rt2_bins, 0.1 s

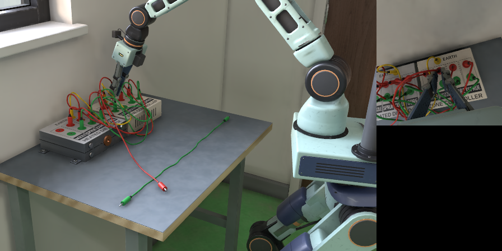R 679 -162 111, 37 -11 -92, -32 -95 -1, 13. Base. Camera 200 1249 640, 15 -90 -40, -98 -18 3

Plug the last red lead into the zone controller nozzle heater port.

0 128 128 125 128 128 128 243 128 128 128
